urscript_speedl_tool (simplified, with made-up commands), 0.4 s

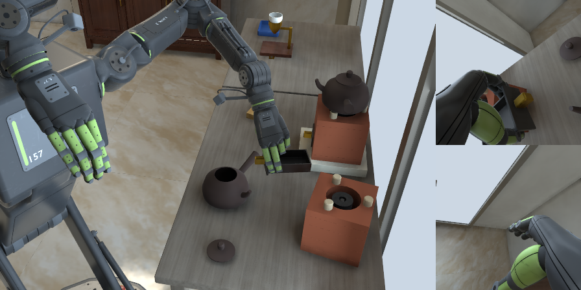R -224 481 598, 0 100 0, 75 0 -66, 96, tips 15 -12 123, 21 106 124, 4 106 125, -13 107 122, -28 104 102. L 138 788 949, 27 96 3, -9 0 100, 55, tips 15 -11 124, 23 -81 125, 6 -81 125, -10 -42 56, -22 -42 51. Base. Camera 984, 0 62 79, 100 0 0

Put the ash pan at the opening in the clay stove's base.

right: speedl(in_tool([0.000, 0.000, 0.000, 0.00, 0.00, 0.00]), a=5)
right: rq_move(0)
right: set_thumb([0.000, 0.000, 0.000])
right: set_index([0.000, 0.000, 0.000])
right: set_middle([0.000, 0.000, 0.000])
right: set_ring([0.000, 0.000, 0.000])
right: set_little([0.000, 0.000, 0.000])
left: speedl(in_tool([0.101, -0.045, 0.187, 0.18, -0.02, 0.59]), a=5)
left: rq_move(149)
left: set_thumb([0.000, 0.000, 0.000])
left: set_index([0.000, 0.000, 0.000])
left: set_middle([0.000, 0.000, 0.000])
left: set_ring([0.000, 0.000, 0.000])
left: set_little([0.000, 0.000, 0.000])
set_base([0.000, 0.000, 0.000])
